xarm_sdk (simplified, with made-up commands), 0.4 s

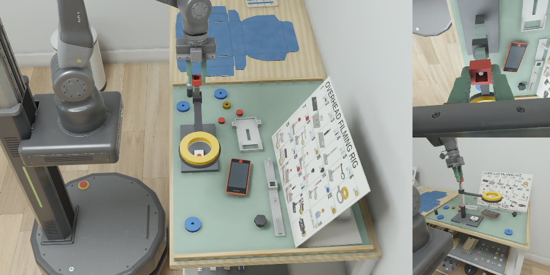R 424 -23 294, 0 -20 -98, 100 0 0, 27. Base. Camera 411 -1125 1285, 2 66 -75, 100 -4 -1
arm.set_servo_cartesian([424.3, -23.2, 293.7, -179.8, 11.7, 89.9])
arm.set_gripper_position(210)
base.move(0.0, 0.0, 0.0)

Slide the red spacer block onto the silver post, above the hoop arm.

arm.set_servo_cartesian([424.0, -23.2, 278.9, -179.8, 11.7, 90.4])
arm.set_gripper_position(0)
base.move(0.0, -0.1, 0.0)
